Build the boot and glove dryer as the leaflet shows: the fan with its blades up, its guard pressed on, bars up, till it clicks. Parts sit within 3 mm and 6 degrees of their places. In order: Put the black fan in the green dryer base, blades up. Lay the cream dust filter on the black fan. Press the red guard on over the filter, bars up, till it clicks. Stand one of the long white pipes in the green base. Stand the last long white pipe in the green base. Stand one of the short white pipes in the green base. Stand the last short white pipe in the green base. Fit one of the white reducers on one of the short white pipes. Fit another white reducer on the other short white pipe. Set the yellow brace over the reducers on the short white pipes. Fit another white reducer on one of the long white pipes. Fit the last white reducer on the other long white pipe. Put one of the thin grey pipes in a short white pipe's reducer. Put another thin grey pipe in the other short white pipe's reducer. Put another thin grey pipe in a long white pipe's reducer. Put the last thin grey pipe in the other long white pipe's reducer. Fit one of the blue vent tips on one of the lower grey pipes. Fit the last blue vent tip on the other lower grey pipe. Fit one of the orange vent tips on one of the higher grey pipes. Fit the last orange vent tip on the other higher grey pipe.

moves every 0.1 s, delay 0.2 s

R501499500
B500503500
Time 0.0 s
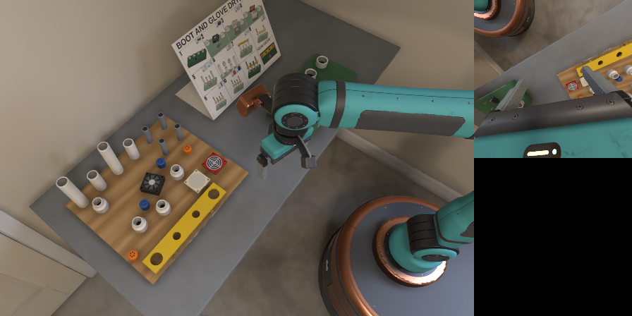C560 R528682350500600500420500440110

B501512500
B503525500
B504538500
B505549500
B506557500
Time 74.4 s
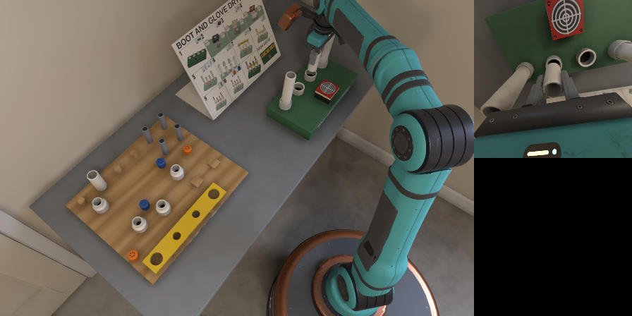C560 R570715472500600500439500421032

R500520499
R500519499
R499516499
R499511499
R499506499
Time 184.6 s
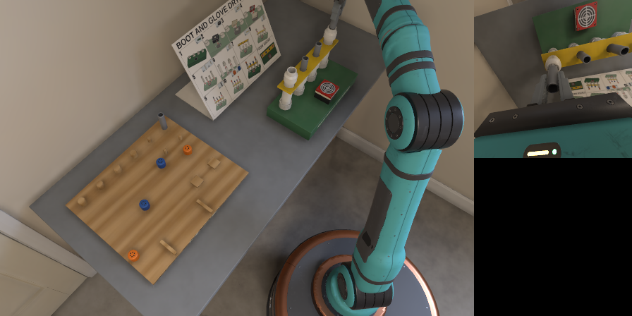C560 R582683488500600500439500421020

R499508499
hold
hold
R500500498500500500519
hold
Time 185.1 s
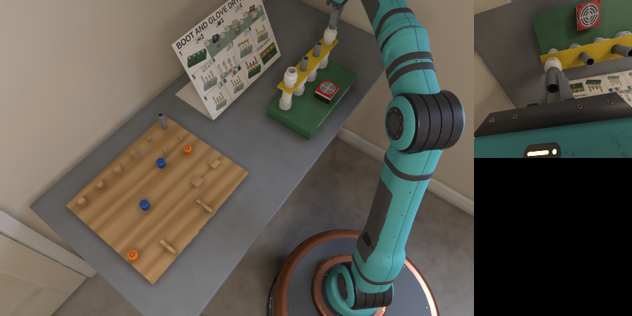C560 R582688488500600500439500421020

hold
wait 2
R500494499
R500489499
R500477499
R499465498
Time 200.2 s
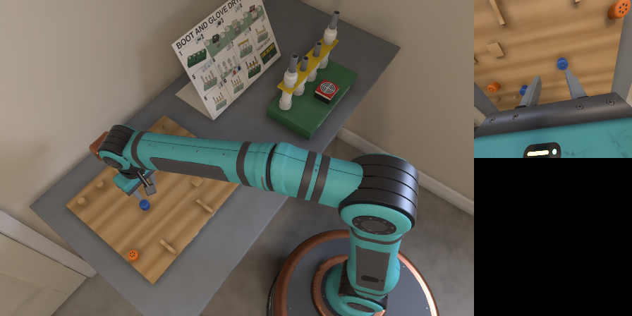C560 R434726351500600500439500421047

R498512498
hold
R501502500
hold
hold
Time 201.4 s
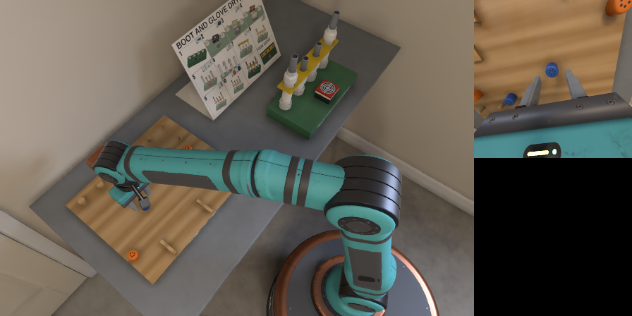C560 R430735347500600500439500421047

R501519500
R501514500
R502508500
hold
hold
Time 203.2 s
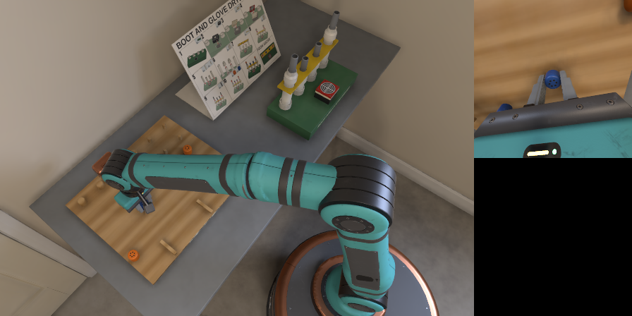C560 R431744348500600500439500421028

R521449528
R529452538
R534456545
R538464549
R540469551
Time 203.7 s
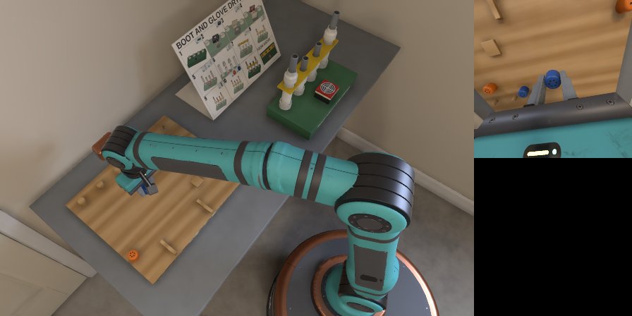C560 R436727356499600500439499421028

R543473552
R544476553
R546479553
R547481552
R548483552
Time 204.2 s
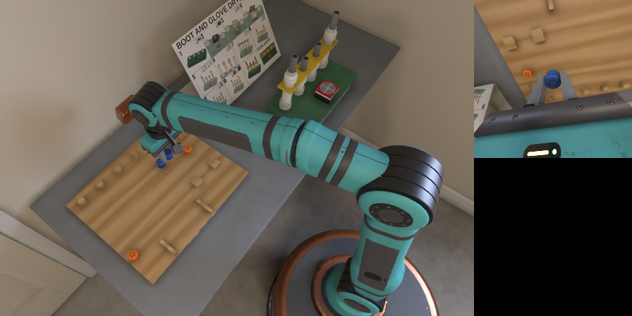C560 R453714377499600499439499421028

R549482551
R549483551
R550483550
R551483549
R552483548
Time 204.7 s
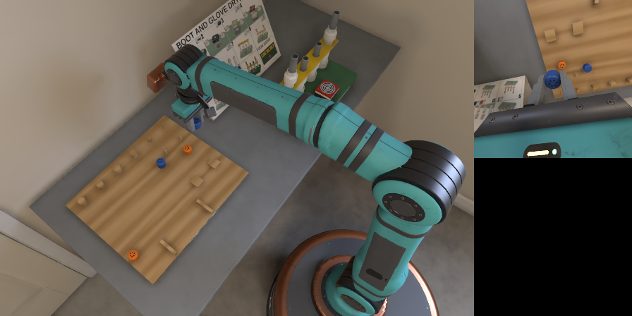C560 R473706399499600499439499421028

R552483547
R552483547
R553483546
R554483545
R555483544
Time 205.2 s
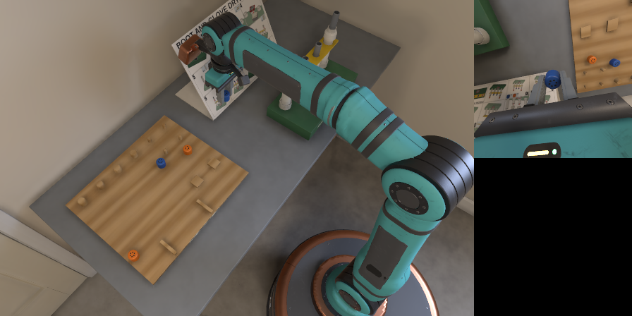C560 R494700419499600499439499421028

R556483543
R556483542
R556483541
R557483540
R558484540
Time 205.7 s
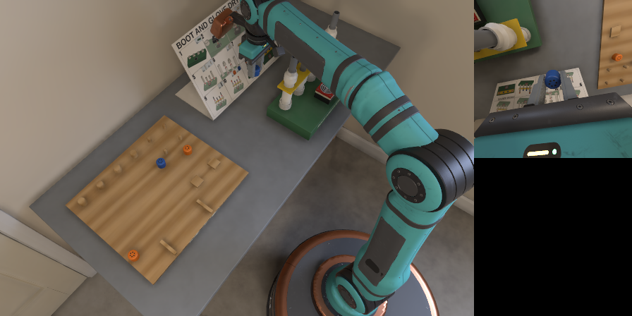C560 R517693438499600500439499421028

R559485539
R559486538
R559487537
R559490536501500499500
R557494533
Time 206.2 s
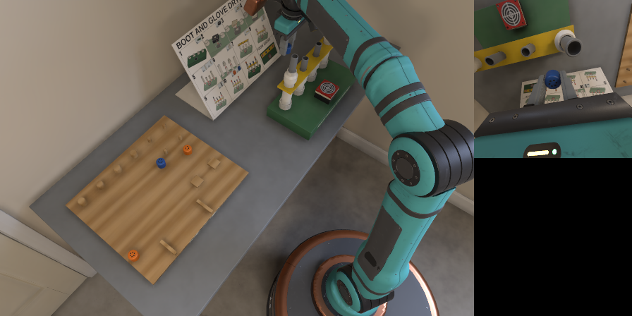C560 R542687455499600500439499421028

R552498529
R542506522
R530513516
R518515508
R508513503
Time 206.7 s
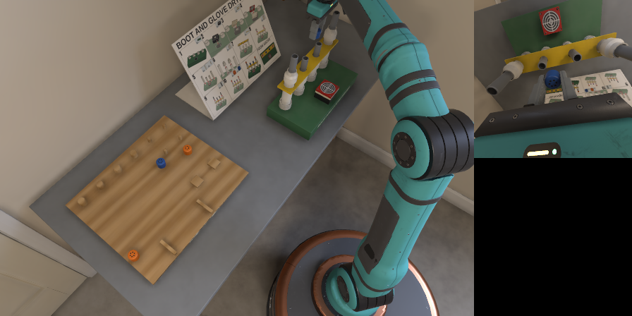C560 R565685469499600500439500421028

R502508500
hold
hold
hold
hold
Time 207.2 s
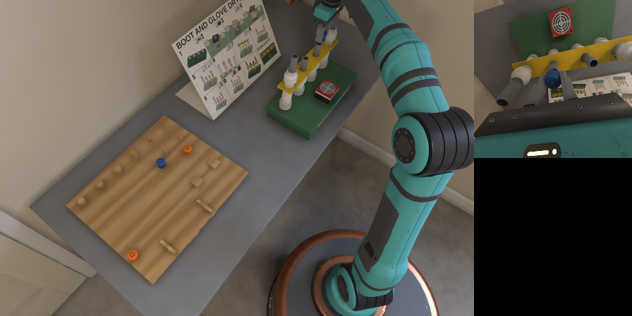C560 R570690472500600500439500421028

R500501498
R499504498
R499509498
R498513498
R499516498
R500517498
R500514499
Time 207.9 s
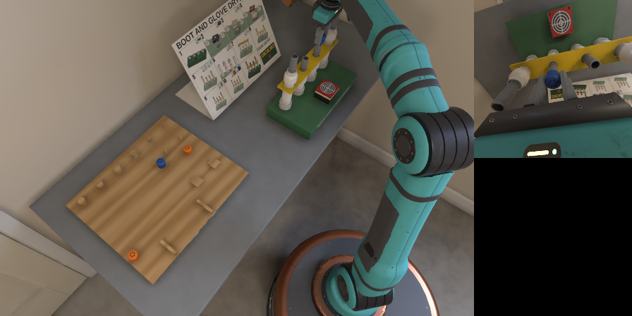C560 R570693472500600500439500421028

R500511499
hold
R500508499
hold
hold
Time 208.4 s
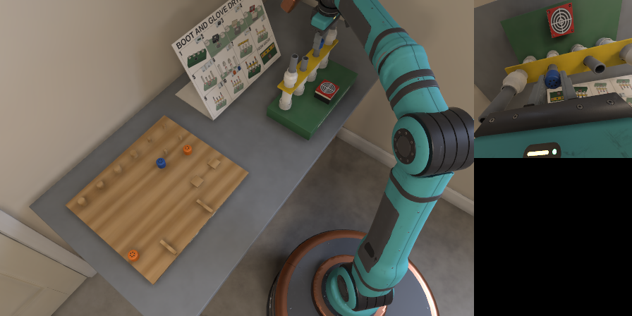C560 R569698472499600500439500421028

hold
hold
R500502499500497500500
R500499498500494500500
R500499498500499500500
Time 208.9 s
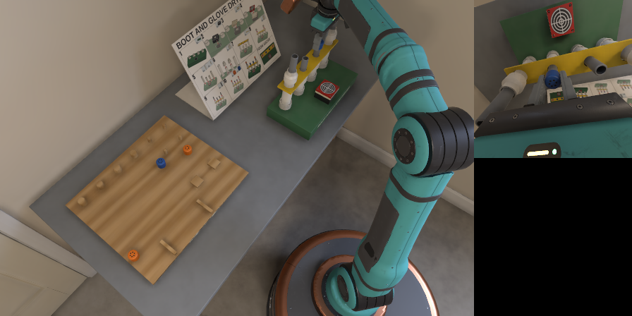C560 R569699472499600500439500421028

R500500498500508500500
R500500498500508500500
R500501499501499500500
R500501499
R500500499500497500500
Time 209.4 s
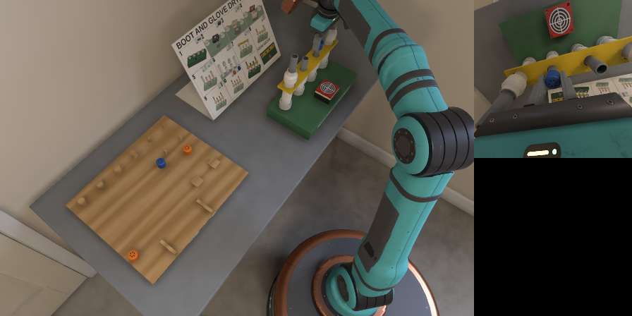C560 R569700471499600500436499423028

R500500499500501500500
R500500499
hold
hold
R500500499500500500519
hold
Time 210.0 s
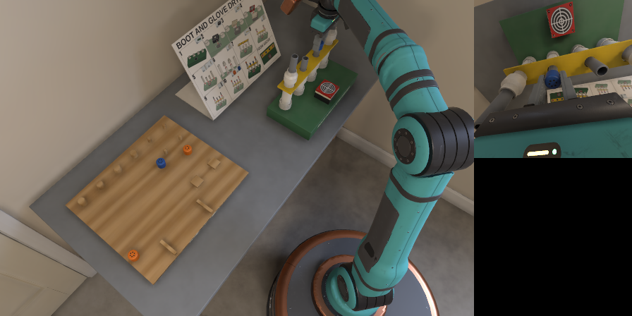C560 R569700471499600500439500421028

hold
R500498498
R500496498
R500491498
R499483498
R497470497
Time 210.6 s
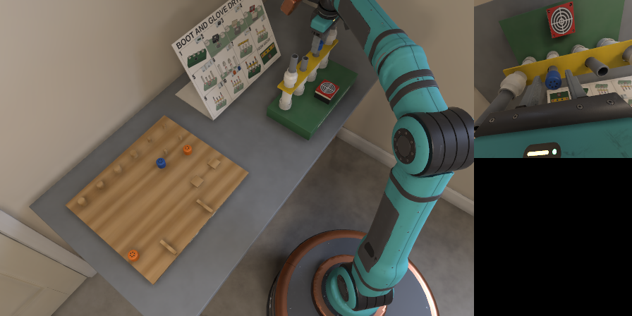C560 R569700471499600500439500421047

R491460493500501500500
R478457484
R465462475500502500500
R452473466500503500500
R445485461500503500500
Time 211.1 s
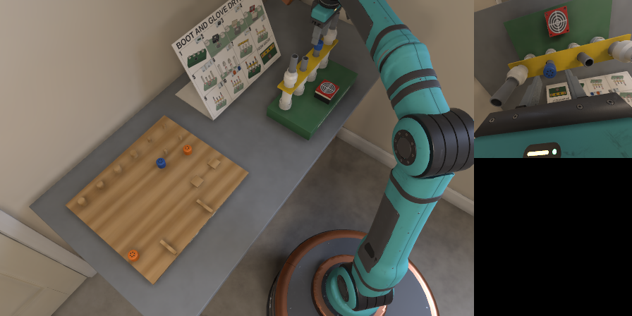C560 R567688470499600500438500421047

R441496459500503500500
R440503459500503500500
R440508459500504500500
R441512459500504500500
R441514459500504501500
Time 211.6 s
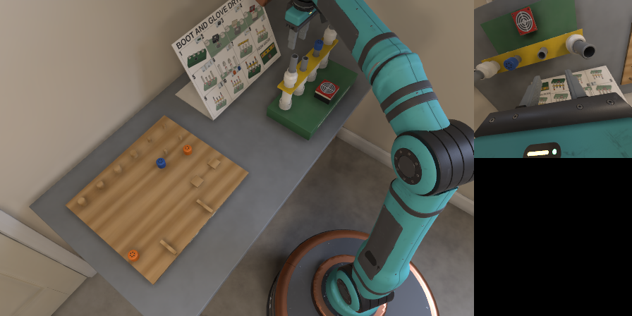C560 R545682455500600501435500424047

R442516459500503501500
R442516460500503501500
R442516460500503501500
R442516459500503501500
R442516459500503501500
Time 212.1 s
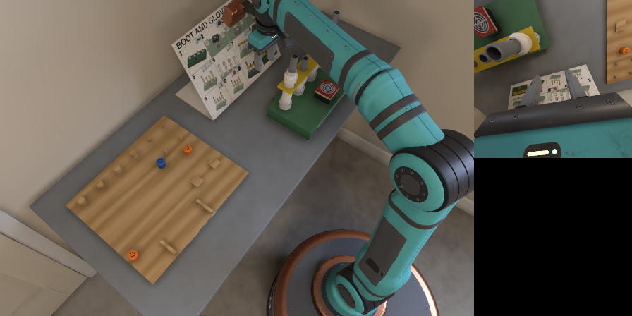C560 R520689438500600501431501427047

R442516459500503500500
R442516460499504500500
R442517460499504501500
R442517461499504501500
R443517460500503501500
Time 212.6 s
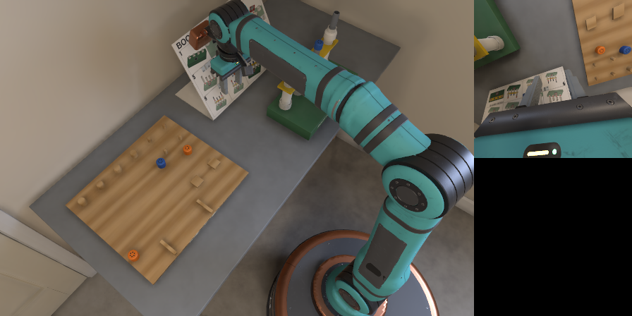C560 R495696421501600501428501431047

R442517461500503501500
R443519461500503501500
R444521461500503501500
R445524462500503500500
R446526462500503500500
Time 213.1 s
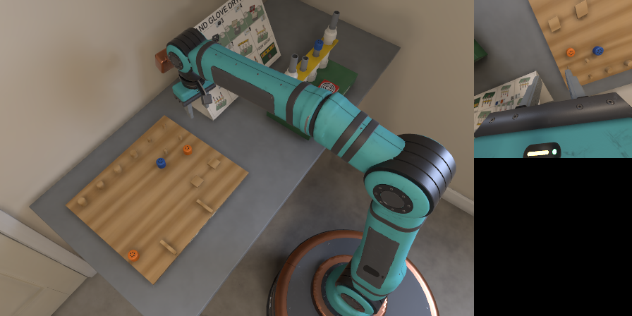C560 R470704405500600501424500435047

R448531464499503500500
R453536468499503501500
R462541474
R473541481500502501500
R486538489
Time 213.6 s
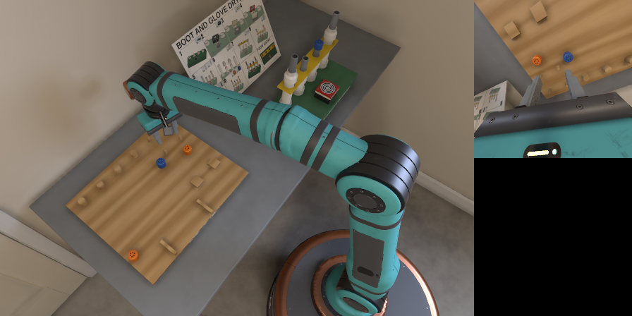C560 R447716390501600501422501438047

R494532495
R500523498
R501515499
hold
hold
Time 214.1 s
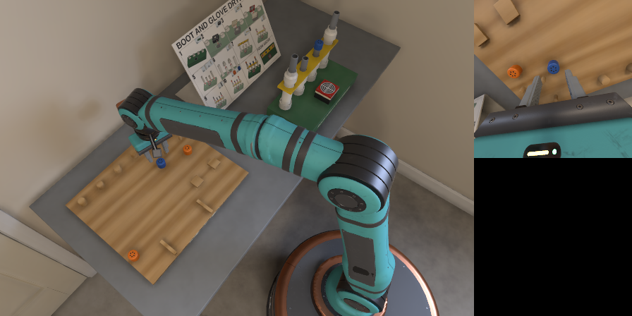C560 R439732384500600501420500439047

hold
hold
R501501500
R501505500
R501512500
R501518500
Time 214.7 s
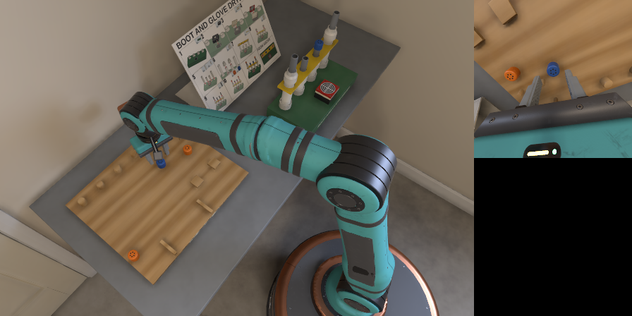C560 R439734384500600501420500439047

R501522500
R502521500
R502517500
R502510500
R501505499
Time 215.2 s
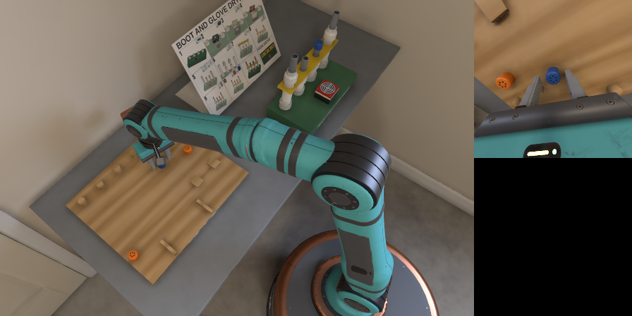C560 R439743384500600501420500439047

hold
hold
R501499500
hold
R501499500500500500474
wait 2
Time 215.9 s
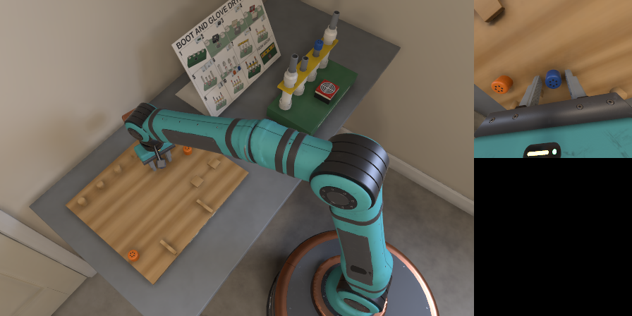C560 R439745384500600501420500439047

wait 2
R501498500
R501497500500500500490
R501494500
R502488500
R504476502
R509463504
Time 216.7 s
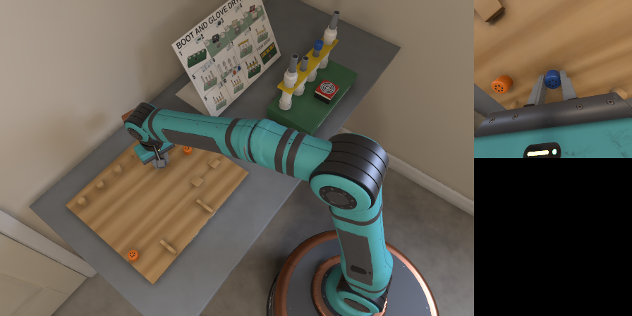C560 R439745384500600501420500439028

R518451510500499501500
R528445516500498500500
R538445522500497500500
R544448526500497500500
R549453529500497500500
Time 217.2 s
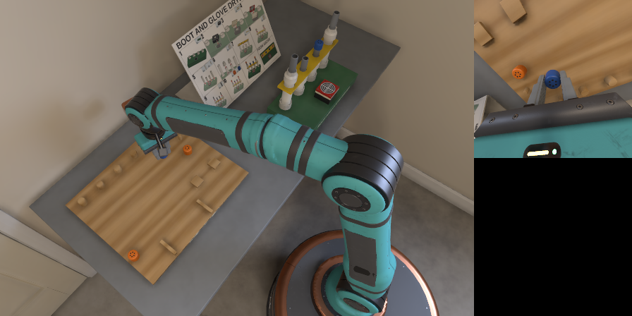C560 R444730387500600501421500439028

R552457531500497500500
R554460532500497499500
R555463533500497499500
R557465533500496499500
R557467534500496500500
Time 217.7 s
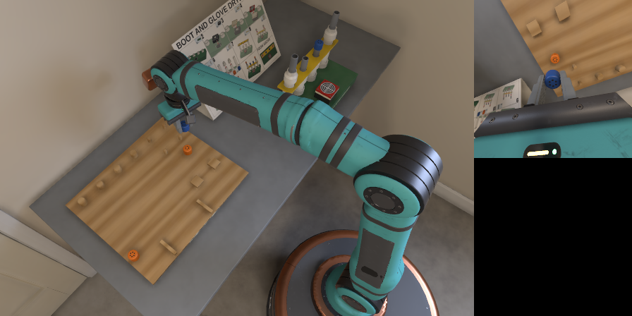C560 R464711399499600500424500435028

R558468534500496500500
R558469534500496500500
R558470535
R558470534501496499500
R558469535501496499500
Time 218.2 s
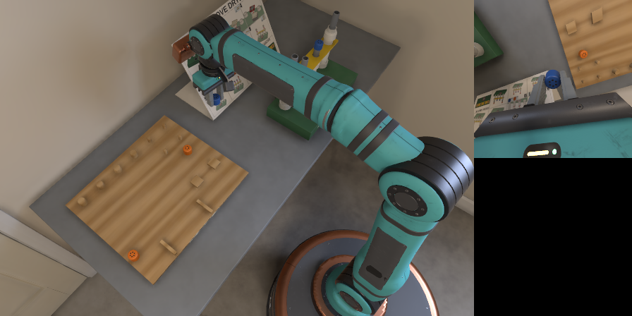C560 R488697413499600500428499431028

R558469534501496499500
R558470534500497500500
R558471534500497500500
R558473534500496500500
R559474535500496499500
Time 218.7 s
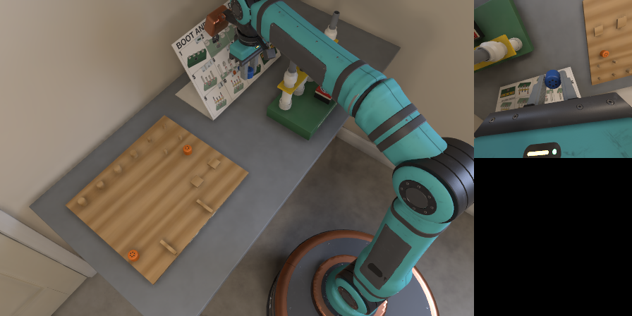C560 R512684428499600500431500427028

R560478536500496499500
R561482536500496499500
R560491536501496499500
R558501534501496499500
R548516528
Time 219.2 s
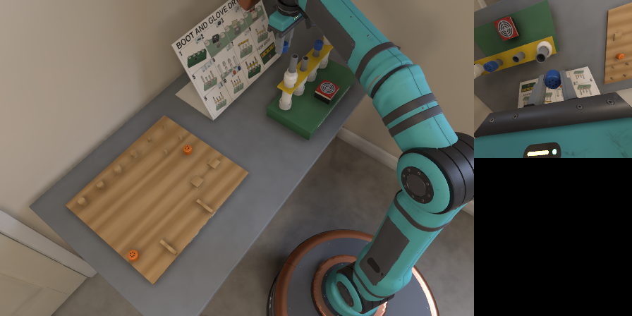C560 R537674443499600499436499424028

R536530521500498499500
R521537512
R509537505
R503528500
R500519498
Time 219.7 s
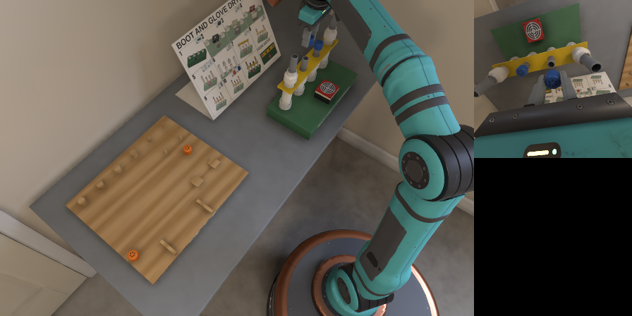C560 R556682455500600499439499421028

R500510498
R499504499
hold
hold
hold
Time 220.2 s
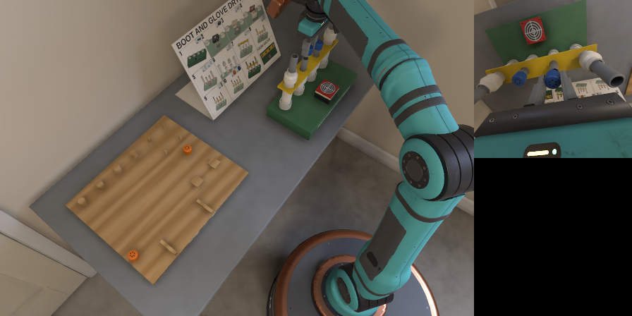C560 R557690455500600499439500421028

hold
R500501498
R499504498
R499510497
R499514498
R499516498
